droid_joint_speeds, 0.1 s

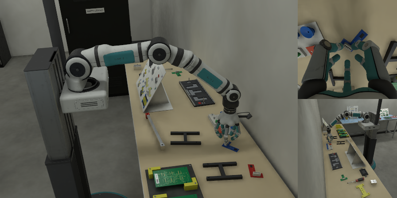R joints 6 76 54 0 51 147, 746 -75 55, 0 0 -100, -90 -45 0, 45, tips 0 -31 146, 29 -9 146, 18 25 146, -18 24 146, -29 -9 146. Torso joints 871. Base. Camera 253 -1221 977, 8 86 -50, 99 -12 -5

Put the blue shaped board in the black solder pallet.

[0.00, 0.07, 0.04, -0.01, -0.22, 0.10, 0.72, 0.000, 0.000, 0.000, 0.000, 0.000, 0.000, 0.000, 0.000, 0.000, 0.000, 0.000, 0.000, 0.000, 0.000, 0.000, -0.001, 0.000, 0.000, 0.00]
